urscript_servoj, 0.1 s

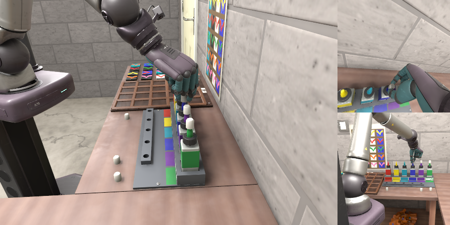R joints -8 29 -21 92 42 27 -28, 648 -20 142, 4 19 -98, 99 -13 2, 4, tips 15 33 124, 16 60 126, 7 45 63, -10 43 56, -22 41 51. Torso joints 595. Base. Camera 797 -510 370, -32 82 -47, 94 34 -4
servoj([-0.1427, 0.5090, -0.3624, 1.6014, 0.7416, 0.4781, -0.4892])
rq_move(244)
set_thumb([0.015, 0.033, 0.124])
set_index([0.016, 0.060, 0.126])
set_middle([0.007, 0.045, 0.063])
set_ring([-0.010, 0.043, 0.056])
set_little([-0.022, 0.041, 0.051])
set_torso([0.595])
set_base([0.000, 0.000, 0.0000])

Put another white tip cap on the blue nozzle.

servoj([-0.1514, 0.5047, -0.3730, 1.5964, 0.7303, 0.4883, -0.4746])
rq_move(231)
set_thumb([0.015, 0.029, 0.124])
set_index([0.015, 0.064, 0.126])
set_ring([-0.010, 0.042, 0.056])
set_little([-0.021, 0.041, 0.051])
